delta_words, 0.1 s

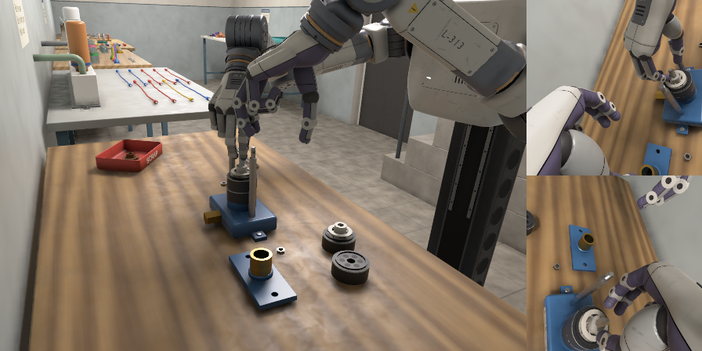R -33 230 686, 1 100 2, -19 2 -98, 25, tips 16 27 124, 23 67 125, 6 67 125, -10 42 59, -22 41 53. L 25 148 532, 0 100 0, 91 0 -41, 64, tips 15 -7 124, 24 -86 126, 6 -86 125, -10 -40 66, -21 -39 59. Base. Camera 1136, 1 38 92, 100 -3 0

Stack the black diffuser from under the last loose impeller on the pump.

R right 14 up 45 near 7 tipaway 0 open 2t499499500i500501500m500501500r500497504l501499503 L right 0 open 1t501500500i500500500m500500500r500500500l501500500 B500500500
